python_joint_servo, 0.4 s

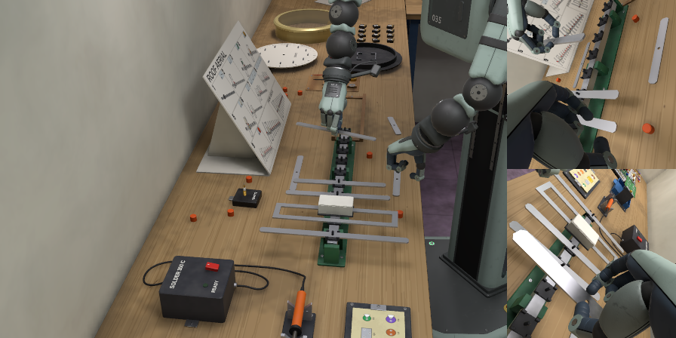R joints 130 -12 27 104 0 8 -23, 483 61 943, 0 -1 -100, 70 71 -1, 6, tips 15 25 92, 15 49 91, 5 38 52, -8 36 47. L joints 131 29 -14 106 -32 -26 -91, 442 267 920, 0 0 -100, -28 96 0, 14, tips 14 -21 90, 14 -58 92, 5 -37 62, -9 -34 55. Torso joints 766. Base. Camera 1204 1185 1638, -35 -79 -51, -90 43 -5
right.servo_j([2.272, -0.209, 0.475, 1.808, 0.001, 0.135, -0.402])
right.gripper.move(0.006)
right.move_thumb(0.015, 0.025, 0.092)
right.move_index(0.015, 0.049, 0.091)
right.move_middle(0.005, 0.038, 0.052)
right.move_ring(-0.008, 0.036, 0.047)
left.servo_j([2.293, 0.502, -0.240, 1.842, -0.558, -0.458, -1.589])
left.gripper.move(0.014)
left.move_thumb(0.014, -0.021, 0.090)
left.move_index(0.014, -0.058, 0.092)
left.move_middle(0.005, -0.037, 0.062)
left.move_ring(-0.009, -0.034, 0.055)
torso.move(0.766)
base.move(0.000, 0.000, 0.000)

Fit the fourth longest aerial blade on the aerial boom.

right.servo_j([2.275, -0.210, 0.477, 1.812, 0.002, 0.138, -0.400])
right.gripper.move(0.000)
right.move_thumb(0.015, 0.032, 0.089)
right.move_index(0.017, 0.044, 0.089)
right.move_ring(-0.008, 0.036, 0.046)
left.servo_j([2.296, 0.502, -0.243, 1.845, -0.558, -0.457, -1.592])
left.move_thumb(0.014, -0.021, 0.091)
base.move(0.018, -0.041, 0.123)
